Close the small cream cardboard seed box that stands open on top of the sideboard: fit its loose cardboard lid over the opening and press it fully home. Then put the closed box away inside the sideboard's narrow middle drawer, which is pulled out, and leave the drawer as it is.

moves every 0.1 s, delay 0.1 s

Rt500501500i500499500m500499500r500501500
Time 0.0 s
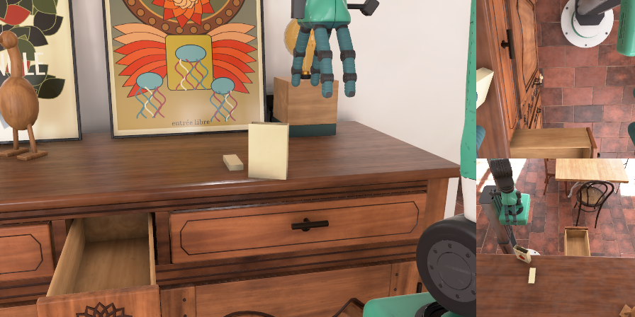C516 R533519441500600500520500402126t518426647i518574647m482574647r482426647e571466377

R498502506500502502500t500512500i500488500m500488500r500512500
R496505515500505505500
R493508525500509509500t500510499i500490499m500490499r500510499
R492509532500511511500t500506499i500490499m500490499r500510499
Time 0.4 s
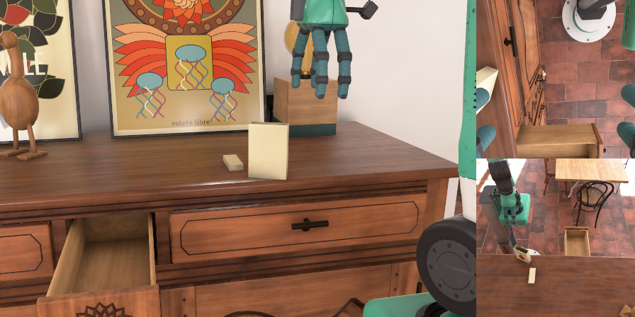C516 R532520445496600500516500401109t518437647i518562647m482562647r482438647e571466378

R491510535501512512500t500506500i500489500m500489500r500511500
R491511536501512512500t500506500i500488500m500488500r500512500
R490512536501512513500t500506500i500488500m500488500r500512500
R490512536500512513500t500507500i500488500m500488500r500512500
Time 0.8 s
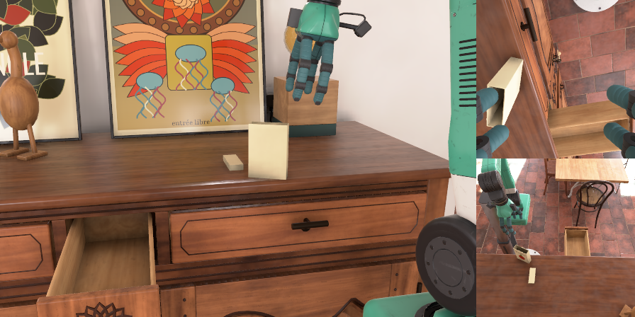C516 R528524459480598502499502400088t518445646i518549647m482549647r482451647e568467386

R490511536501512513500t500508500i500488500m500488500r500512500
R491511535501512512500t500509500i500488500m500488500r500512500
R492509531501511511500t500509500i500495500m500495500r500505500
R493508524500509508500t500509500i500495500m500495500r500505500
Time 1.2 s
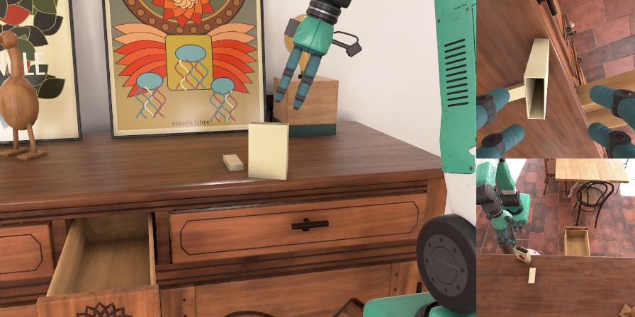C516 R523529473464593507483501401064t518455646i518535647m482535647r482465647e567469395

R496505515501506505500t500512500i500496500m500496500r500504500
R498502506t500503500i500492499m500492499r500508499
Rt500513497i500478494m500478494r500522494
Rt500505499i500494499m500494499r500506499
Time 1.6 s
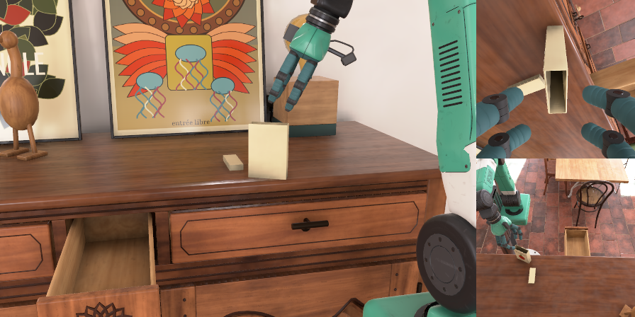C516 R522530478459591510476500403047t518465646i518529646m482529646r482471646e566470399

Rt500515497i500486496m500486496r500514496
R499501500t500494502i500515503m500515503r500485503
R497506501
R495510501
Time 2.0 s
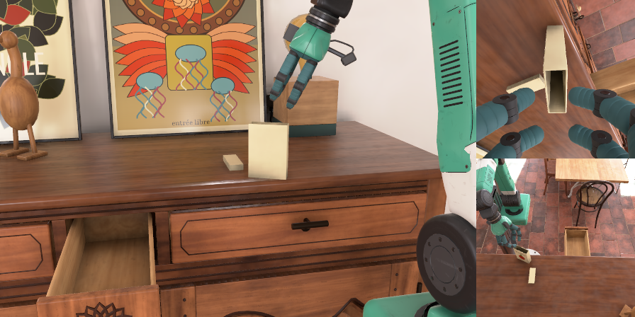C516 R522530478459591510476500403035t518472646i518523645m482523645r482477645e566469399

R494513501
R494511501
R497507501
hold
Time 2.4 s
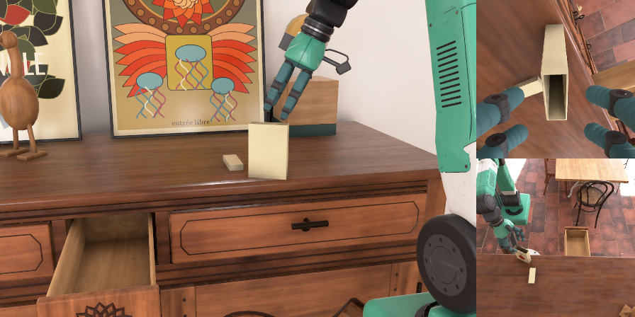C516 R519535479459591510476500403051t518466647i518533646m482533646r482467646e566470400

hold
hold
R496508501
R492516502
R490522502
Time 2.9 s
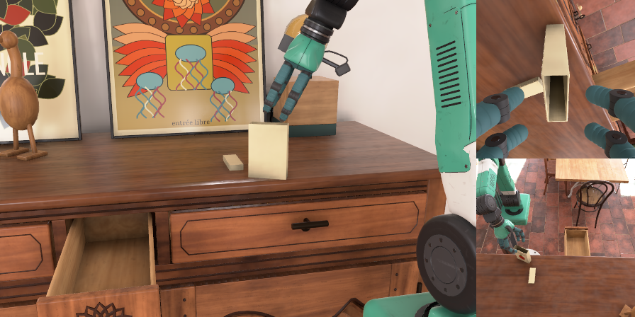C516 R519536479459591511476501403051t518466647i518533646m482533646r482467646e565470400

R490522502
R491520502
R493517502
R496510501
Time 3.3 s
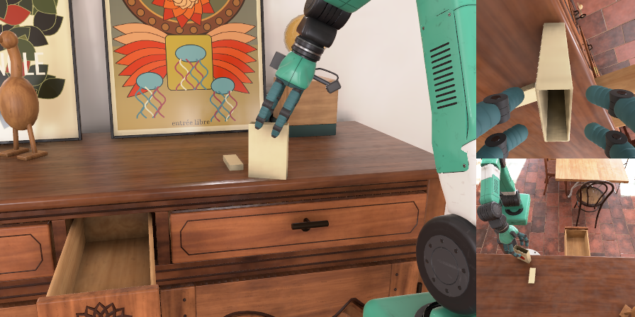C516 R515544480459591510476500403051t518466647i518533646m482533646r482467646e563471403

hold
hold
Rt500506500i500494500m500494500r500506500
Rt500512500i500488500m500488500r500512500
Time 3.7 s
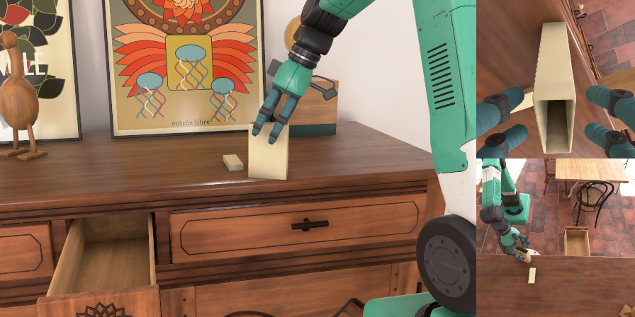C516 R514547480459591510476500403051t518466647i518533646m482533646r482467646e563471404

Rt500513500i500488500m500488500r500512500
Rt500512500i500488500m500488500r500512500
Rt500504499i500496499m500496499r500504499
Rt500507497i500491497m500491497r500509497
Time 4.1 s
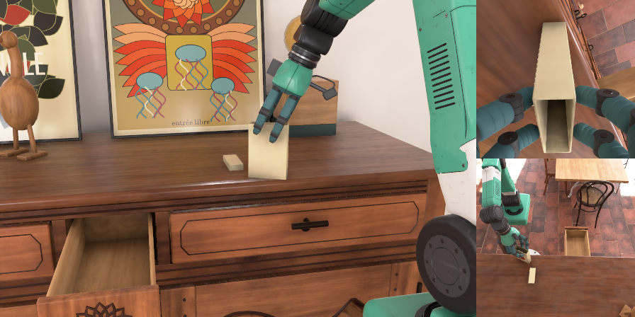C516 R514547480459591510476500403025t518480647i518521647m482521647r482479647e563471404

Rt500510496i500486495m500487495r500513495
Rt500509497i500487496r500512496
hold
hold
R504495504500504501500
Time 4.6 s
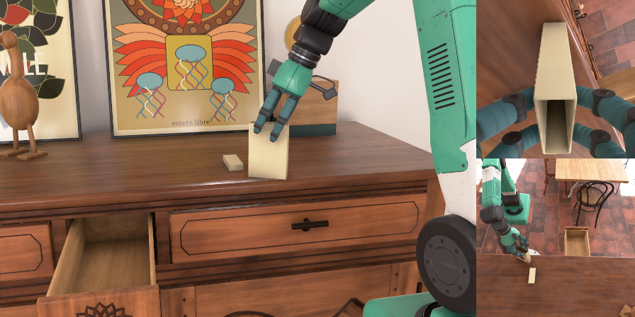C516 R514547480459591510476500403021t518482646i518519646m482519646r482482646e563471404

R508491509500509501500
R513492514500514500500
R516497516500516500500
R518500517500518500500
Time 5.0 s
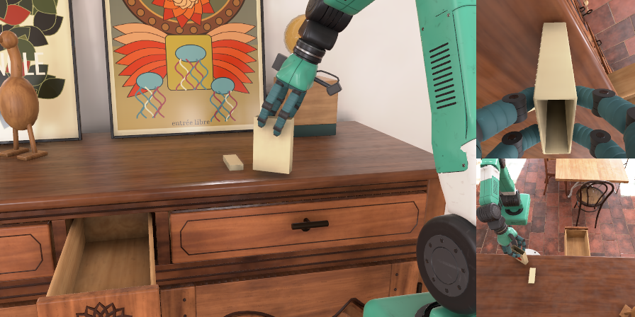C516 R518545484461591516463500407021t518482646i518519646m482519646r482482646e564471404

R518501518500518500500
R518500518500519500500
R517501517500518500500
R515501516500516500500
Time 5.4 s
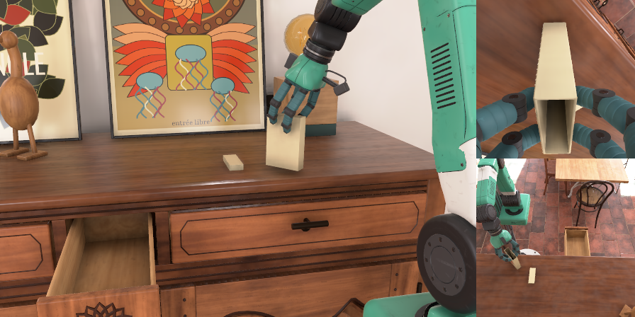C516 R525545491465590525441500419021t518482646i518519646m482519646r482482646e565471404

R513502513500514500500
R510505510500510499500
R506507506500506499500
R502506503
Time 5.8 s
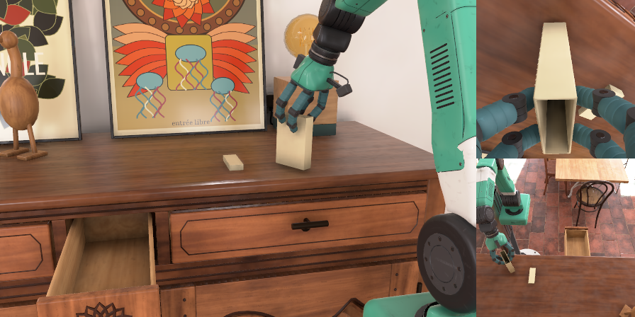C516 R530546496470591530429500430021t518482646i518519646m482519646r482482646e565472406

hold
R500500499
hold
hold
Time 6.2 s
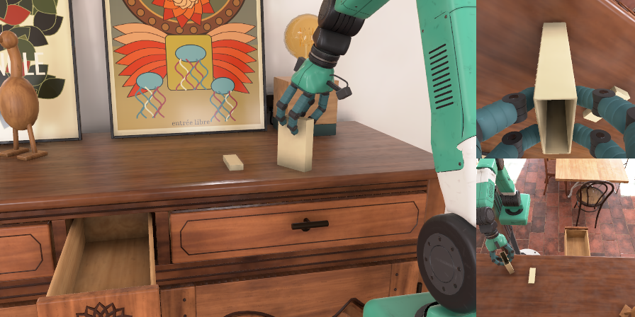C516 R530547497471591530428500431021t518482646i518519646m482519646r482482646e565472406

Rt500504498i500494498m500494498r500505498
R500500500t500500499i500499500m500499500r500501500
Rt500498500i500502500m500502500r500498500
Rt500496500i500504500m500504500r500496500
Rt500489500i500511500m500511500r500489500
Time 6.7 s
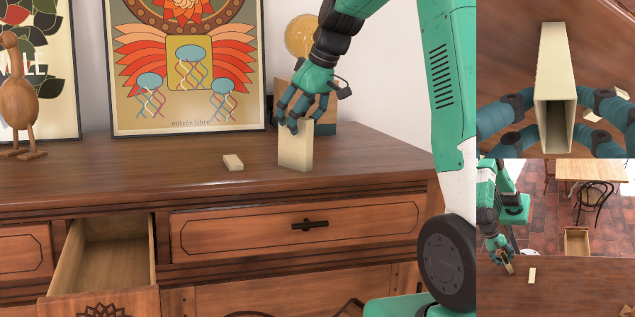C516 R530547497471591530428500431025t518480646i518521646m482521646r482480646e565472406

hold
hold
hold
R502493498
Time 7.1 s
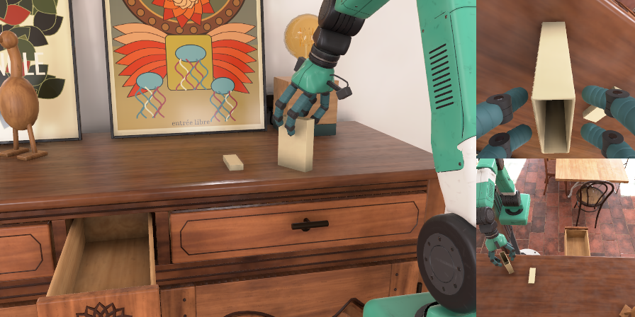C516 R530547497471591530428500431045t518470646i518531646m482530646r482470646e565472406

R507480493t500500501
R511467489r500500501
R513459486
R505463488500503500500t500502500i500496500m500497500r500503500
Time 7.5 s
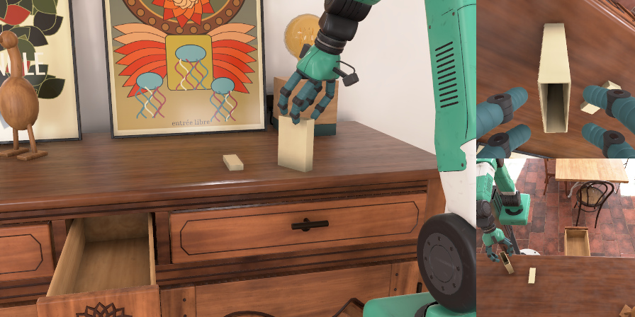C516 R533538494471591531428500431046t518469647i518531646m482531646r482469647e567470402

R489475492500509500500t500501500i500499500m500499500r500501500
R470489497500514500500
R456500501500517500500
R450507504500519500500
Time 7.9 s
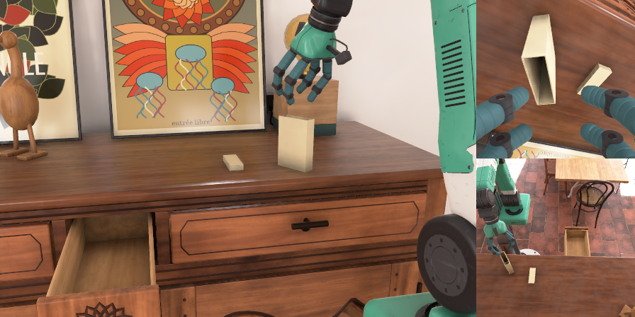C516 R527530491475591534419500441043t518470647i518530646m482530646r482470647e566469397

R449512505500520501500
R451520504500520501500
R454530503500519501500
R462541503500515500500
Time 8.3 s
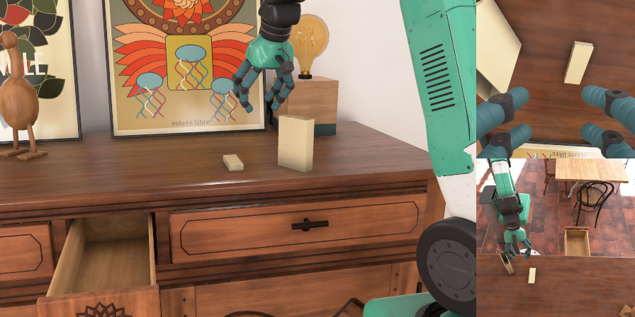C516 R508535493485591540406500465044t518470647i518530646m482530646r482470647e557472402

R472549502500512500500
R482548501500508501500
R491540500500505501500
R496527500
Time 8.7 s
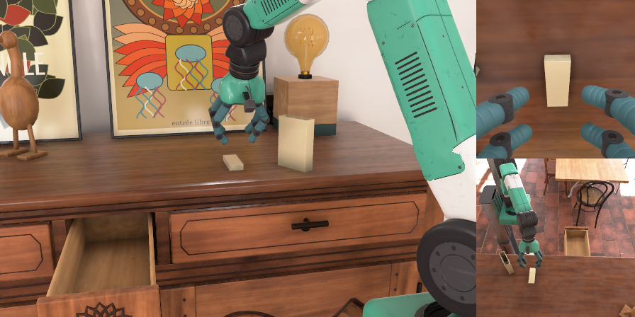C516 R498554494491591541402500479044t518470647i518530646m482530646r482470647e547476409

R499513500
hold
hold
hold
R499507509t500501500i500499500r500501500
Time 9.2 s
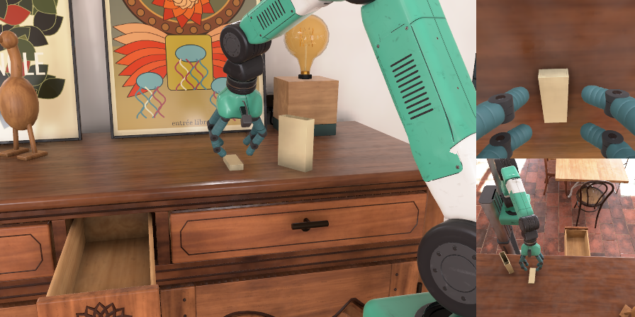C516 R497559494491591541402500480044t518470647i518530646m482530646r482470647e546477411

R497514516m500499500
R497517518
R497514515
R498512510
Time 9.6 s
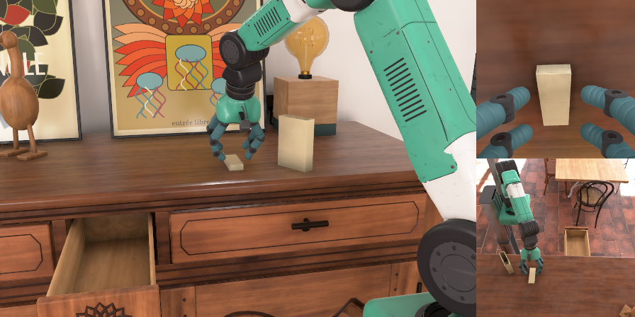C516 R496563498491591541402500480042t518471647i518529646m482529646r482471647e543480415

R499511508
R499507506
hold
hold
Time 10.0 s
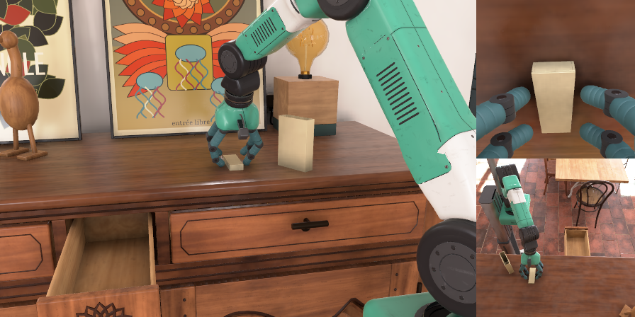C516 R496567502491591541402500480042t518472647i518529646m482529646r482471647e542482418

Rt500506500i500495500m500495500r500506500
Rt500502500i500498500m500498500r500503500
Rt500507498i500491498m500492498r500509497
Rt500511497i500485496m500485496r500515495
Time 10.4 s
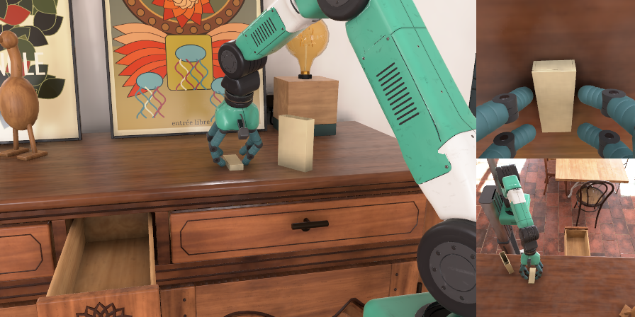C516 R496567502492591541402500480036t518474647i518526646m482526646r482475647e542482419

Rt500512496i500484495m500484495r500516495
Rt500508498i500489497m500490498r500509498
Rt500505499i500494499m500501501r500499501
Rt500504500i500495500m500506503r500495503
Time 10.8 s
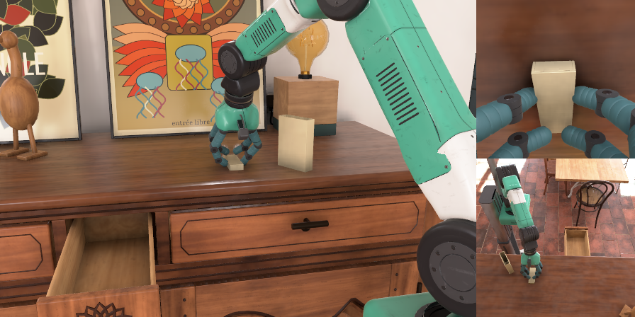C516 R496567502492591541402500480026t518479645i518521645m482511642r482489642e542482419

hold
Ri500494499m500503501
R500494500500499500500
R502481500501498500500
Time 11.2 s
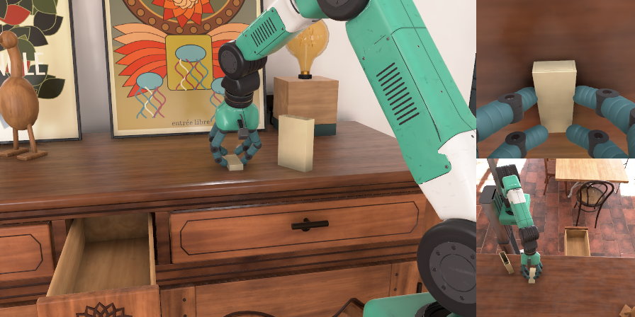C516 R496567502491591541402500480027t518479646i518522646m482517645r482485645e542482418

R506466499503495499500t500506499i500492498m500498500r500502500
R512457497505490498500
R515455496506485498500
R517455496507483498500
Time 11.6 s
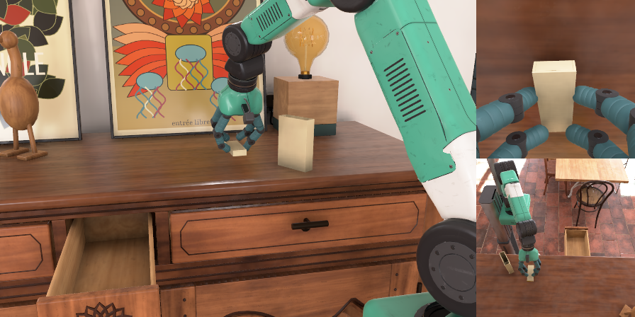C516 R498556501490589544404502473027t518479647i518522646m482516645r482486645e545479414

R519457496507483497500
R522459495507484497500
R529465494507484497500
R539475492507485498500
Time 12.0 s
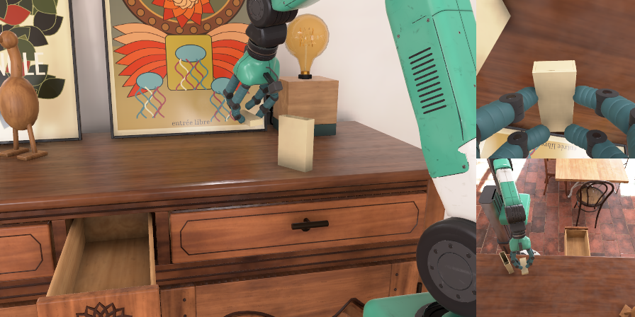C516 R505539500482585549412509453027t518479647i518522646m482515645r482487645e554473405

R547486491506487498500
R549495490504489498500
R542502492503492498500
R531508494
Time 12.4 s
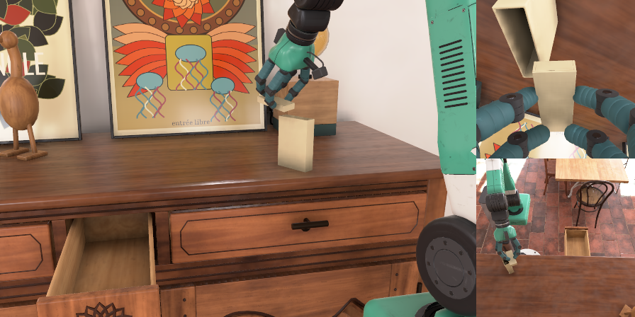C516 R522531496475582552423515438027t518479647i518522646m482515645r482487645e565469395

R518509496501498499500
R508505498
hold
hold
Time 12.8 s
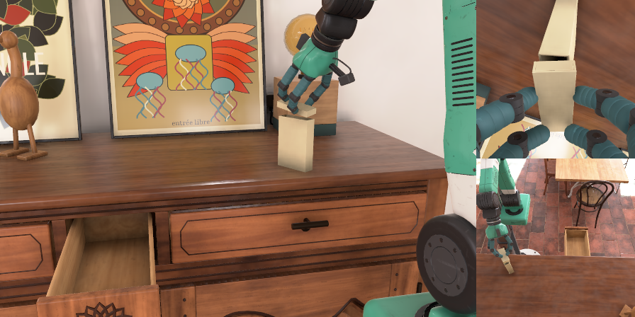C516 R530534495473581552426517435027t518479647i518522646m482515645r482487645e568468391

hold
R500503500
R501506499501500500500
R501508499
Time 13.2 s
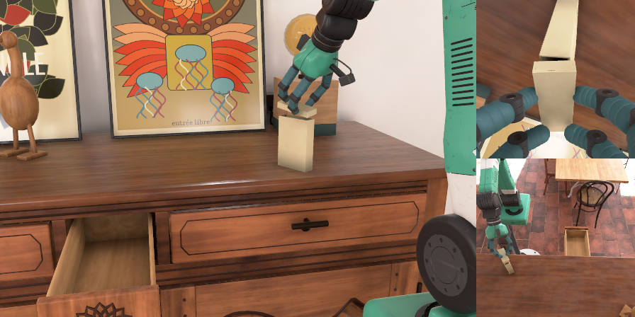C516 R531535495473581552426517435027t518479647i518522646m482515645r482487645e568468391

R500507499501500500500
R500504502
R500502504
R501501505496499503500
